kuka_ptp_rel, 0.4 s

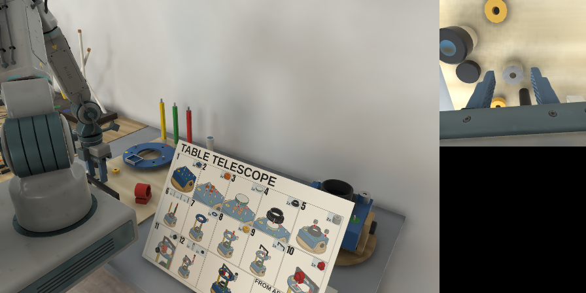R joints -64 40 -23 135 63 16 -19, 308 239 43, 0 0 -100, 6 -100 0, 48. Torso joints 578. Base. Camera -198 -623 619, 72 53 -45, 60 -80 1

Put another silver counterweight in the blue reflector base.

PTP_REL {A1 3.79, A2 1.94, A3 4.35, A4 -0.63, A5 3.49, A6 -2.90, A7 -3.77}
